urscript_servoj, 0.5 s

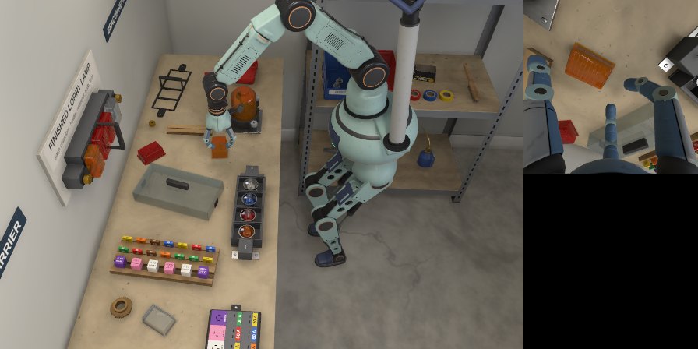R joints -8 33 97 -2 42 -77, 500 71 89, 0 0 -100, 7 100 0, 89, tips 0 -97 140, 27 15 147, -26 15 147. Torso joints 271. Base. Camera 506 1306 1323, -8 -65 -76, -99 12 0
servoj([-0.1379, 0.5770, 1.6970, -0.0333, 0.7308, -1.3411])
rq_move(94)
set_thumb([0.000, -0.097, 0.140])
set_index([0.027, 0.015, 0.147])
set_middle([-0.026, 0.015, 0.147])
set_torso([0.271])
set_base([0.000, 0.000, 0.0000])

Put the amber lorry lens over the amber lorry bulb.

servoj([-0.1177, 0.6164, 1.6843, -0.0388, 0.7004, -1.3785])
rq_move(97)
set_thumb([0.000, -0.096, 0.141])
set_index([0.027, 0.015, 0.146])
set_base([0.000, 0.000, -0.0003])
